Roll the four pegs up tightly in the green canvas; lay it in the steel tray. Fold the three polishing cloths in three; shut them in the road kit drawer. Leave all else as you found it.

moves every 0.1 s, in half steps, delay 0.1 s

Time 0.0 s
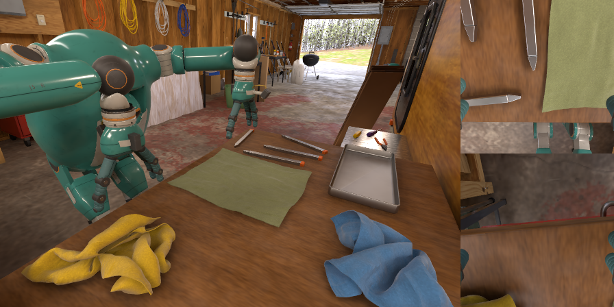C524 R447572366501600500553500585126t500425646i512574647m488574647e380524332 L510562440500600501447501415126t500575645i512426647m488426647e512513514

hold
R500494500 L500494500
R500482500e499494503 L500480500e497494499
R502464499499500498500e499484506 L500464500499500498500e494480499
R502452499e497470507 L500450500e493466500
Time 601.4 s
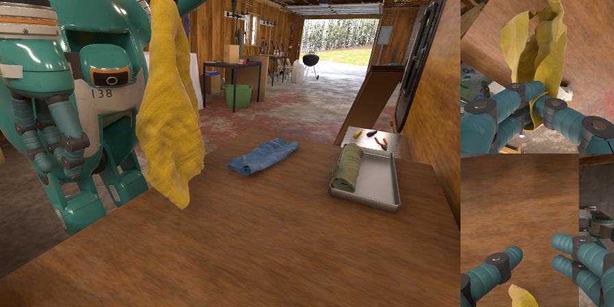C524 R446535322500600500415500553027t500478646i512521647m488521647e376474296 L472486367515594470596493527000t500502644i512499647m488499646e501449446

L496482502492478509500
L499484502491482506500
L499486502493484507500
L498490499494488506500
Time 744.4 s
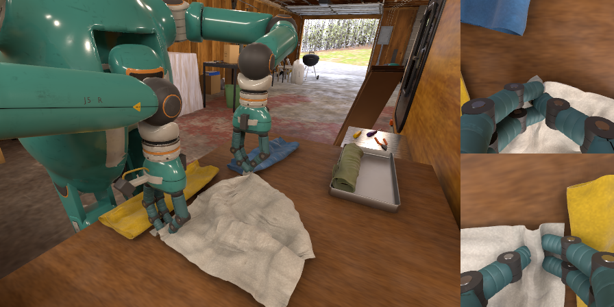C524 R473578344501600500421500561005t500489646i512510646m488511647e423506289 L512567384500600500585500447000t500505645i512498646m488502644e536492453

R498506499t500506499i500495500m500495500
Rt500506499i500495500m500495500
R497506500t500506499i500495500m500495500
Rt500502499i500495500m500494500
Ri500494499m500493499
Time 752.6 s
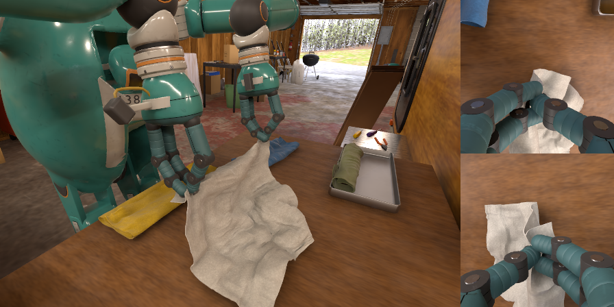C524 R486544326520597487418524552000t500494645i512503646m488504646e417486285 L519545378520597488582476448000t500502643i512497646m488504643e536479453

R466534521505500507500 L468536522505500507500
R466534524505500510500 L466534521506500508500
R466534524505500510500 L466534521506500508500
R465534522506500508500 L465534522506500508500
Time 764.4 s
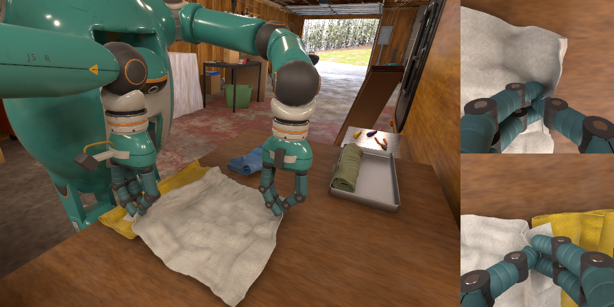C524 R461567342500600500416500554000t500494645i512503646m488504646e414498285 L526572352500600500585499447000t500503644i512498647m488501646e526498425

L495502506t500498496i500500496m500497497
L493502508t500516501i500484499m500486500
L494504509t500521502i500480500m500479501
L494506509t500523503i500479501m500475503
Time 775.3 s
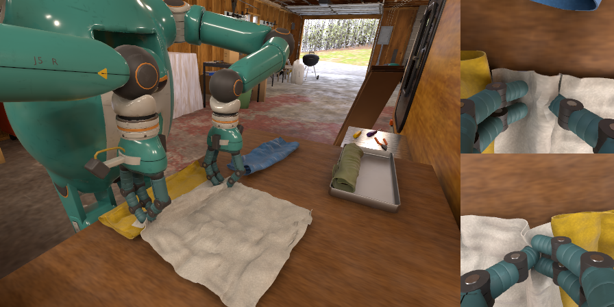C524 R466568339500600500416500554000t500494645i512503646m488504646e415498285 L497579387500600500585500447015t500516645i512484646m488484646e534501449

Lt500495500m500504500
Lt500496500i500503500m500504500
Lt500496500i500503500m500504500
Lt500496500i500503500m500504500
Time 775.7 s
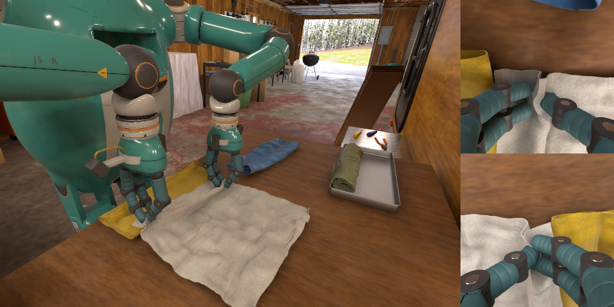C524 R466568339500600500416500554000t500494645i512503646m488504646e415498285 L497579387500600500585500447005t500510645i512488646m488489646e534501449

Lt500496501i500503501m500504501
Lt500496500i500503500m500504500
Lt500495500i500504500m500505500
Lt500500499i500505500m500506499
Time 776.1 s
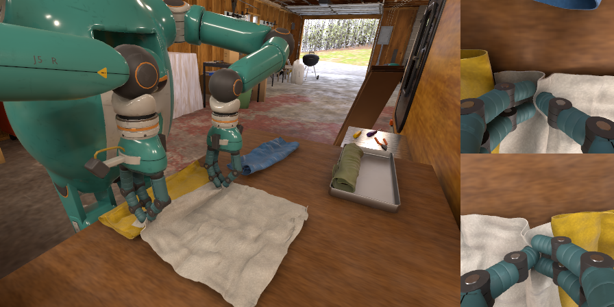C524 R466568339500600500416500554000t500494645i512503646m488504646e415498285 L497579387500600500585500447000t500507646i512490647m488491647e534501449

L501506502m500506499
L501506502i500506499m500501499
Lt500499500i500506500
Lt500499500
Lt500494497i500504498m500505498
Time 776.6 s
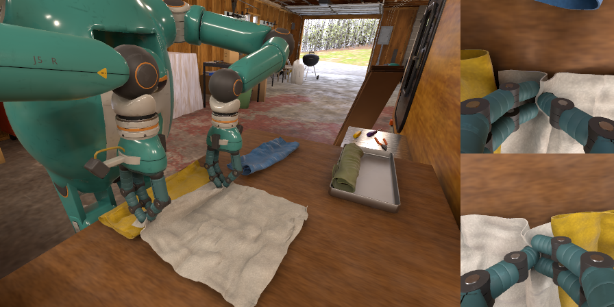C524 R466568339500600500416500554000t500494645i512503646m488504646e415498285 L497579387500600500585500447000t500509646i512494647m488494647e534501449

Lt500482491i500513493m500514494
Lt500473483i500520488m500521489
L501504502t500472483i500522488m500521489
Lm500520489
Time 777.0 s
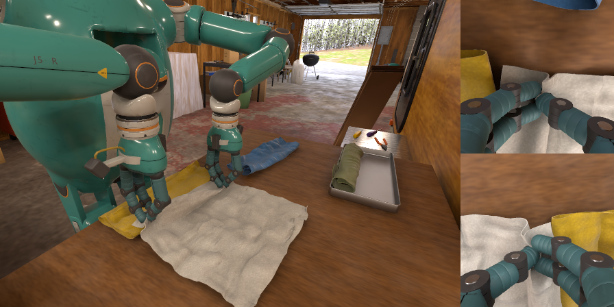C524 R466568339500600500416500554000t500494645i512503646m488504646e415498285 L497579387500600500585500447000t500507645i512495646m488497645e534501449

hold
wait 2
L501496502
L500490503
L500482503
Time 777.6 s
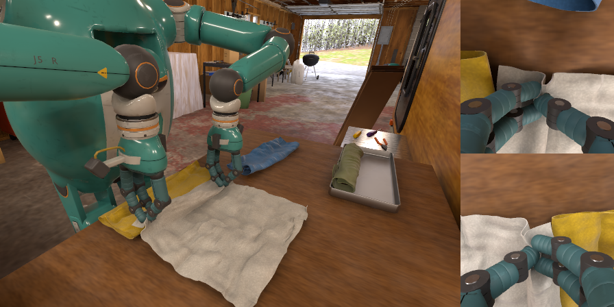C524 R466568339500600500416500554000t500494645i512503646m488504646e415498285 L497579387500600500585500447000t500505644i512496646m488498645e534501449

L501478504t500475484
L502480503
L501484502
hold
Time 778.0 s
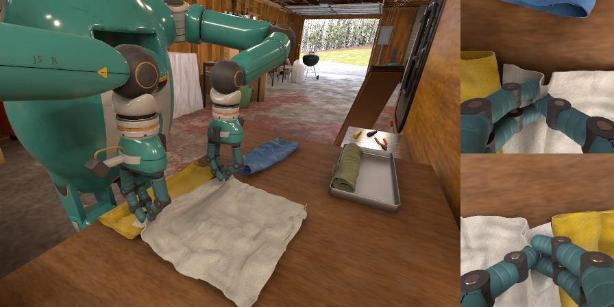C524 R466567339500600500416500554000t500494645i512503646m488504646e415498285 L497575388500600500585500447000t500505644i512496646m488498645e534498450

hold
hold
R506490495501500502500 L505490496501502502500
R516482491 L511482494502502503500
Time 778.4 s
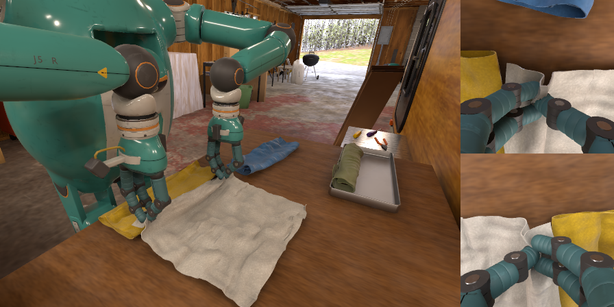C524 R466567339500600500416500554000t500494645i512503646m488504646e415498285 L497574388500600500585500447000t500505644i512496646m488498645e535497450

R522478486502500503500 L518478491502500503500
R525482486504500505500 L520482490504498505500
R528488484502500506500 L520488487504500505500
R528496481502500506500 L520496487504500505500
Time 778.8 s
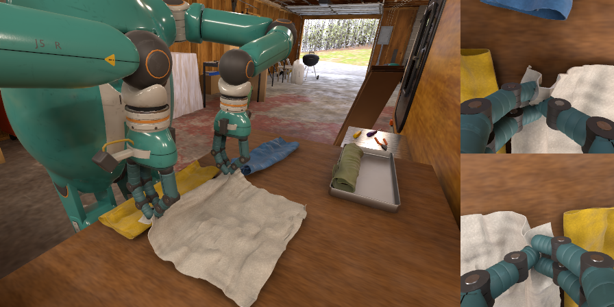C524 R471563336497600502416497554000t500494645i512503646m488504646e417496285 L501569386497600502584504447000t500505644i512496646m488498645e535495450

R528502481504500505500 L520500487504500505500
R527504482504500505500 L520502487502500506500
R525510483504500505500 L519506488502500506500
R522516486504500505500 L516510491504500505500
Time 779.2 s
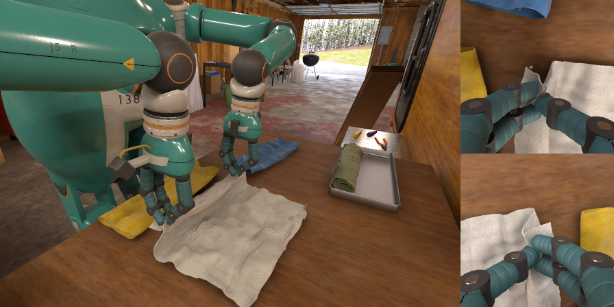C524 R477563332493600504416492553000t500494645i512503646m488503646e420496286 L505569383493600504584508447000t500505644i512496646m488498645e535495449

R517524489502500506500 L513512490504500505500
R514532492502500506500 L512516493505500506500
R508536494504500505500 L508522497505500506500
R505536496504500505500 L503524498504500505500
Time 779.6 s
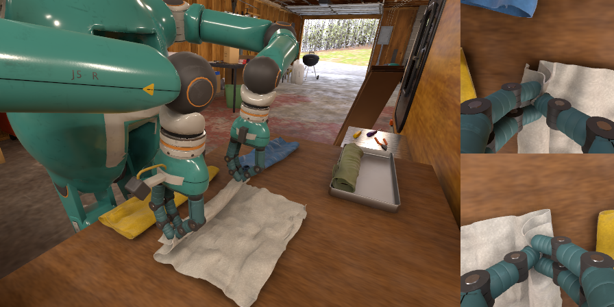C524 R480568330489599506416487553000t500494645i512503646m488503646e423499288 L508572381489599507584513447000t500506644i512496646m488498645e534497447

R502534496504500505500 L502522499502500503500
R502528499502500503500 L502518499502500503500
R500516500 L500510500
L500504500
